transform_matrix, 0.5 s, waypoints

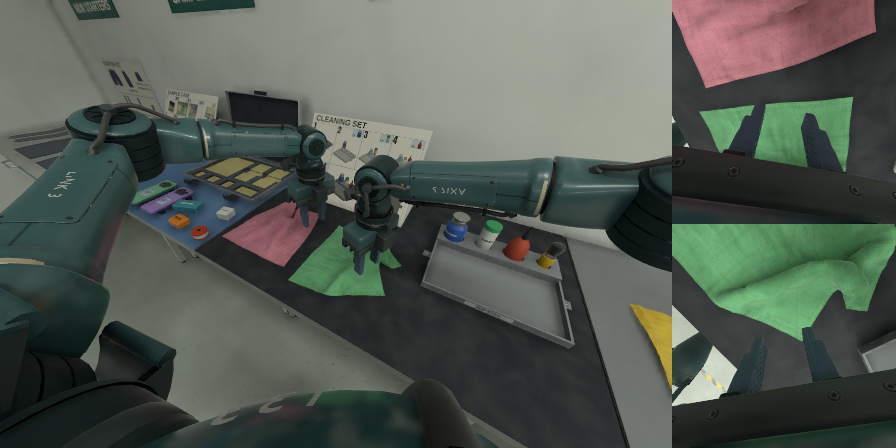R 440 81 93, 1 0 -100, 87 -49 1, 39. L 539 256 96, -1 2 -100, 86 -51 -2, 40. Base. Camera 109 30 476, 72 27 -64, 35 -94 0
right matrix: 0.487 0.873 0.006 0.440 0.873 -0.487 -0.002 0.081 0.002 0.006 -1.000 0.093; gripper: 0.039
left matrix: 0.511 0.860 -0.008 0.539 0.860 -0.511 0.017 0.256 0.010 -0.016 -1.000 0.096; gripper: 0.040
base: 0.000 0.000 0.000

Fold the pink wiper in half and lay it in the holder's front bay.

right matrix: 0.488 0.873 0.008 0.440 0.873 -0.488 -0.001 0.080 0.003 0.007 -1.000 0.093
left matrix: 0.511 0.860 -0.009 0.538 0.860 -0.511 0.017 0.256 0.010 -0.016 -1.000 0.096
base: 0.021 0.020 0.081
